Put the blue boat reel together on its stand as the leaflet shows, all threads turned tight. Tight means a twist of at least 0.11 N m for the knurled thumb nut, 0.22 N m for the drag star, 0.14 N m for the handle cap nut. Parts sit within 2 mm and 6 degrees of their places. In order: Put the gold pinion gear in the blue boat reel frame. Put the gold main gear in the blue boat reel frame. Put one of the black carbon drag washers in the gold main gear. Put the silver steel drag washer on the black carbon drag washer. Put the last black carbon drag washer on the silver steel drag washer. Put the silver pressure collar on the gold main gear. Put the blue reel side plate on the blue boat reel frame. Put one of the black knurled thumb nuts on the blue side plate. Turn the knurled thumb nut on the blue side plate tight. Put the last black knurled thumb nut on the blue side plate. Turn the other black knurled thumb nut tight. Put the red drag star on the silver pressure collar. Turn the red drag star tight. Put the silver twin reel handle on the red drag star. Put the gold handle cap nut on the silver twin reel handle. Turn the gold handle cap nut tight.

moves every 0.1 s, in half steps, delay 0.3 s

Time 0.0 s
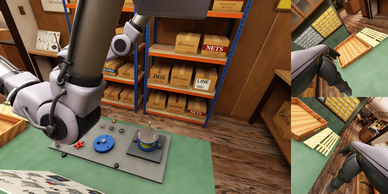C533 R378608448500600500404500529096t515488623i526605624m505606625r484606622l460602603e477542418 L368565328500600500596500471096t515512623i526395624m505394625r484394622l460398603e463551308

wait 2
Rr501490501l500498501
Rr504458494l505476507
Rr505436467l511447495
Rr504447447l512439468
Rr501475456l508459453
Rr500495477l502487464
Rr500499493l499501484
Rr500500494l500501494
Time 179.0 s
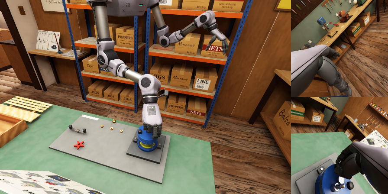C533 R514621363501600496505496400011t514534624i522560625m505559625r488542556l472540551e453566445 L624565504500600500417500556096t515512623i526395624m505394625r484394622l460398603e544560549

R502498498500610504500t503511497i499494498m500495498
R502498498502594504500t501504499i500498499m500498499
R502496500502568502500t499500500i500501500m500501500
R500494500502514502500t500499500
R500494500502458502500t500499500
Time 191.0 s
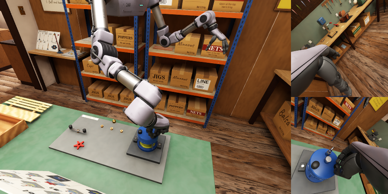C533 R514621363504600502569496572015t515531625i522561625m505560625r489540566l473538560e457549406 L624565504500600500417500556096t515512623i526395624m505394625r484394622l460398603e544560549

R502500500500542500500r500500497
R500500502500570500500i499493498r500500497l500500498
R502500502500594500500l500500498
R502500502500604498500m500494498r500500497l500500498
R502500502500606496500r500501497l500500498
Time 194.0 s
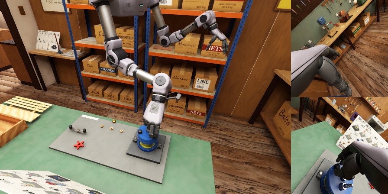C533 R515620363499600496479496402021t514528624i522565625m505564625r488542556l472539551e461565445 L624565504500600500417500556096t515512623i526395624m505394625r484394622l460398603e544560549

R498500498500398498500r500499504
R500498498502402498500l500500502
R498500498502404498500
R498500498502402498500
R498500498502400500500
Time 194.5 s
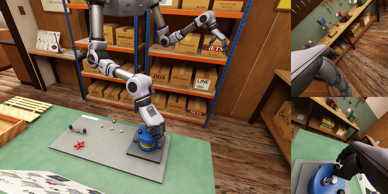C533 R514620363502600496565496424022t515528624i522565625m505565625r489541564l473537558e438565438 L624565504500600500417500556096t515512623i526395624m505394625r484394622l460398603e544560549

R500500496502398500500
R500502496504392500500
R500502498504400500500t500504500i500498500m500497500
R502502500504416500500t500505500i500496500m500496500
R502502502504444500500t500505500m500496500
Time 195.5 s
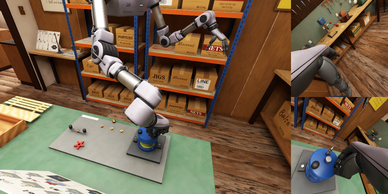C533 R514621363504600503570496572016t515531625i522561625m505562625r489540566l473537560e458549406 L624565504500600500417500556096t515512623i526395624m505394625r484394622l460398603e544560549

R500500500500542500500t503527490i499489496m500491495l500500497
R500500502500572500500t503527489i499488495m500490495r500500497
R502500502500596500500t504528488i499486495m500490495r500500497l500500498
R502500502500606498500l500500498
R502498502500604496500r500500497l500500498
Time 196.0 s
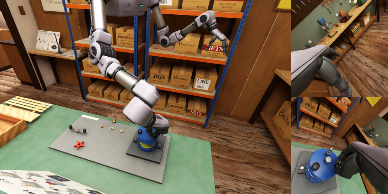C533 R514621362503600502579496562011t515534624i522560625m505558624r489540563l473537558e453551408 L624565504500600500417500556096t515512623i526395624m505394625r484394622l460398603e544560549

R504498502498602498500t504526489l500500498
R504498502498598498500
R504498500498598498500t505524490i499487495m500490496r500501498l500501498
R504498500498598500500t506523491i499488496m500491496l500501498
R504498500498598500500t506522491i499489496
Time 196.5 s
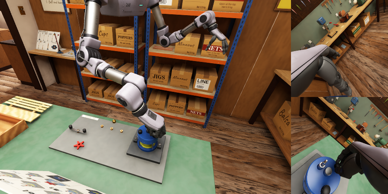C533 R514622363503600500598497482010t514535624i522560625m505559624r489540559l473537555e434560426 L624565504500600500417500556096t515512623i526395624m505394625r484394622l460398603e544560550

R504498498498602500500r500501499l500501498
R504498498498596502500t506521492m500491496
R504498498498582502500t508521492r500501499l500501499
R502498498498572502500i499490496r500501499l500501499
R500502498500568502500
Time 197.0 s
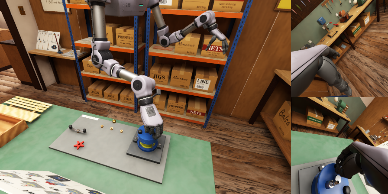C533 R514621363502600497535496406010t512535624i522560625m505559624r488541557l473539552e446567444 L624565504500600500417500556096t515512623i526395624m505394625r484394622l460398603e544560549

R500502498500568502500t508519493i499493497l500501500
R500504498500568502500
R498504500500562502500
R496504500500552502500t509520492r500500501
R496504500500536502500t508517494i500496499l500500501
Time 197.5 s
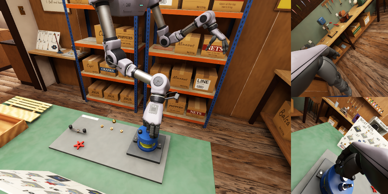C533 R515621363499600496467496406008t512535623i521557624m505560625r488543556l472540550e464565444 L624565504500600500417500556096t515512623i526395624m505394625r484394622l460398603e544560549

R496506502t505510497i500499500m500493497r500499502l500499501
R496506502502504502500t504509498r500499502l500499502
Rt501502500i500503501m500495498r500499502l500499502
Rt500501500i500504501m500496498r500499503l500499503
R496508504502514502500
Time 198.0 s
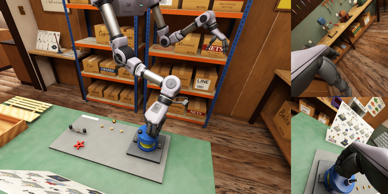C533 R515620362498600496434495425004t518538623i521555623m505560625r488543557l472540552e474561439 L624565504500600500417500556096t515512623i526395624m505394625r484394622l460398603e544560549

R496508504502540502500t498501500r500499503l500499502
R496506502500556502500t497501500m500498499
R496506502502560502500m500497499
R496506504502554500500l500500501
R496506504502548500500i500499500
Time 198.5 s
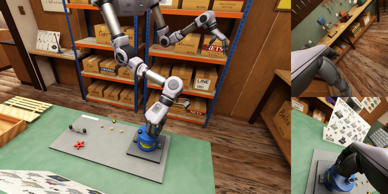C533 R515621362497600497424496435008t518537623i522559624m505560624r488541560l473539555e478559436 L624565504500600500417500556096t515512623i526395624m505394625r484394622l460398603e544560549

R496506506502534502500
R498504504502516502500
hold
hold
hold
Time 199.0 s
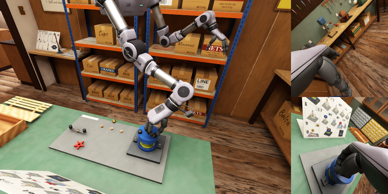C533 R515620362496600498403496475009t516535624i522559624m505560624r489541562l473538556e489549427 L624565503500600500417500556096t515512623i526395624m505394625r484394622l460398603e544560549

Rt500501500m500498500
Rt500499500m500499500
Ri500501500m500501500
Rt500499500
Rt500499500i500502500m500502500
Rt500499500i500502500
Rt500497500i500504500m500504500
Rt500497500i500504500m500503500
Rt500497500m500501500
Ri500501500
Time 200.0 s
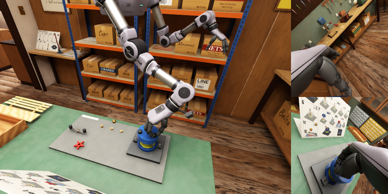C533 R515621362496600499403496477014t516533624i522561624m505563625r489541562l473538556e490549426 L624565504500600500417500556096t515512623i526395624m505394625r484394622l460398603e544560549

Rt500498500i500500501r500500502l500500502
Ri500500501m500501500r500500503
R500488500t500495500i500504500m500504500r500500503l500499503
R500466500t500492500i501508500m500508500r500500503
R482458499500486500500t500490500i501511500m500510500
R450466501500466498500
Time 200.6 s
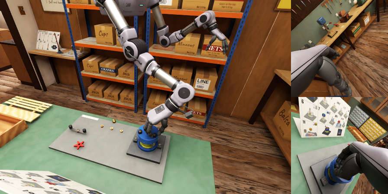C533 R515621363495600499403495477021t515529624i522565625m505565625r489540564l473538558e490549426 L624565504500600500417500556096t515512623i526395624m505394625r484394622l460398603e544560549

R421476508502456498500
R405486509500454500500
R402496505500458500500
R397504506500460500500t500499500
R395508506500462500500
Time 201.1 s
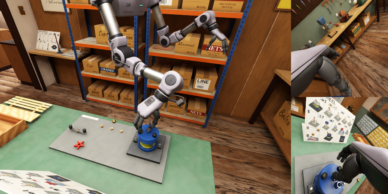C533 R505612363497600499409497458041t515519624i523576625m505575625r489540566l473537559e474559434 L624565504500600500417500556096t515512623i526395624m505394625r484394622l460398603e544560549

R399512506500464500500
R402514505502466500500
R400518504502466500500
R399520506500466500500
R401524507500466498500
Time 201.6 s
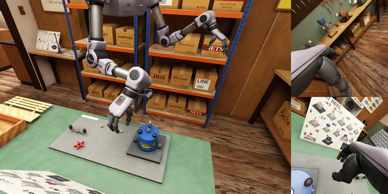C533 R476614365498600498434497425043t515518624i523576625m505575625r489540566l473537559e438566441 L624565504500600500417500556096t515512623i526395624m505394625r484394622l460398603e544560550

R405526507502466498500
R408528505502466498500
R408534505500466498500
R410542505500464500500
R416550505502462500500
